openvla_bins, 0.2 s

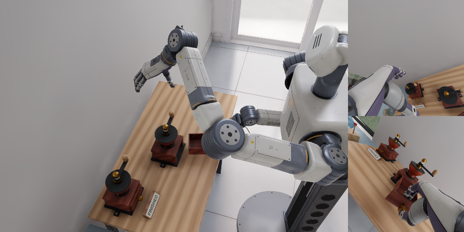R 186 120 1524, -20 64 74, -98 -14 -14, 27, tips 15 25 124, 23 67 125, 6 68 125, -10 42 56, -22 42 51. L -65 -111 1141, 6 65 76, 100 1 -9, 96, tips 15 12 123, 21 -106 124, 4 -106 125, -13 -107 122, -28 -104 102. Base. Camera 1333, -6 -65 -76

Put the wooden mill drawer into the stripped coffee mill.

115 149 120 129 137 140 34 128 128 128 128 128 128 128 128 128 128 128 128 128 128 128 128 128 128 128 128 128 255 128 128 128 128 128 128 128 128 128 128 128 128 128 128 128 128 128 128
